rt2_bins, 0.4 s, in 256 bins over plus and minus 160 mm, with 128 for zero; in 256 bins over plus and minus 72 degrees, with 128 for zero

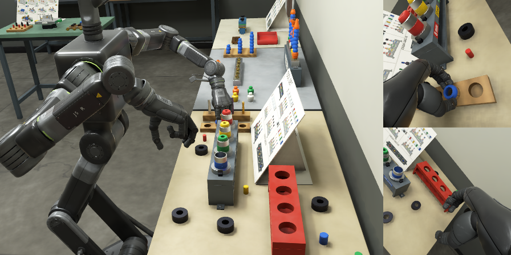R 331 -449 342, 0 0 -100, 94 34 0, 48, tips 15 15 124, 24 78 125, 6 79 126, -10 41 66, -21 39 60. L 375 258 44, 0 0 -100, -33 94 0, 25, tips 15 -26 124, 24 -66 126, 6 -66 125, -10 -40 61, -21 -40 56. Base. Camera 531 -1297 832, -16 87 -46, 99 14 -7

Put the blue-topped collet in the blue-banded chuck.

0 128 128 128 128 128 128 127 128 128 128 128 128 128 128 128 128 128 128 128 128 128 128 128 128 133 128 128 128 229 128 126 128 128 128 128 127 129 127 128 127 126 128 127 126 128 128 128
